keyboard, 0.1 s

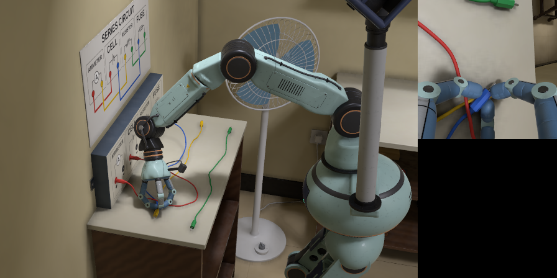R -125 1112 1343, 15 83 -54, -74 -27 -62, 14, tips 0 -16 133, 11 6 133, -14 8 133. Base. Camera 1122, 1 54 84, 100 -2 0

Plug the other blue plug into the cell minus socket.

> x9 thumb 0 3 -1 index -1 -1 -3 middle 4 -2 -2
